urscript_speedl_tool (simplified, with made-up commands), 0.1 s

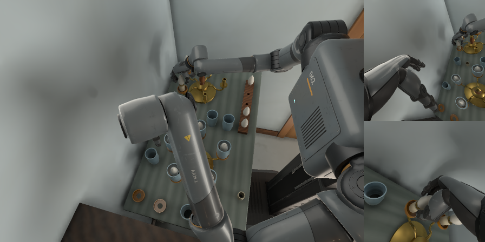R -75 844 761, 1 100 1, -93 0 38, 43, tips 16 17 124, 26 77 124, 6 76 124, -13 40 66. L -141 494 284, 0 100 1, 55 1 -83, 96, tips 17 13 122, 29 -106 123, 6 -107 125, -13 -40 67. Base. Camera 1018, -7 86 51, 100 8 0

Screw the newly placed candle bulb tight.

right: speedl(in_tool([0.000, -0.008, 0.003, -0.01, -0.01, -1.97]), a=5)
right: rq_move(140)
right: set_thumb([0.000, 0.000, 0.000])
right: set_index([0.000, 0.000, 0.000])
right: set_middle([0.000, 0.000, 0.000])
right: set_ring([0.000, 0.000, 0.000])
left: speedl(in_tool([0.000, 0.000, 0.000, 0.00, 0.00, 0.00]), a=5)
left: rq_move(0)
left: set_thumb([0.000, 0.000, 0.000])
left: set_index([0.000, 0.000, 0.000])
left: set_middle([0.000, 0.000, 0.000])
left: set_ring([0.000, 0.000, 0.000])
set_base([0.000, 0.000, 0.00])
